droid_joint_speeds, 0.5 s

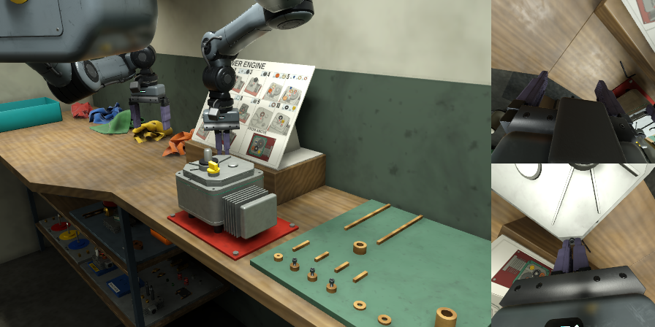R joints 76 8 -104 66 -70 -6 126, 513 -42 145, -1 0 -100, -38 92 0, 9. L joints 41 -7 25 58 -79 -111 63, 590 230 193, 0 0 -100, 0 -100 0, 94. Torso joints 658. Base. Camera -513 -499 521, 88 34 -34, 34 -94 -4

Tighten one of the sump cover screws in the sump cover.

[-0.08, 0.05, 0.16, 0.00, -0.08, -0.12, 0.96, 0.88, 0.00, 0.00, 0.01, 0.00, 0.00, -0.01, 0.00, 0.00, -0.001, 0.000, 0.000, 0.000]
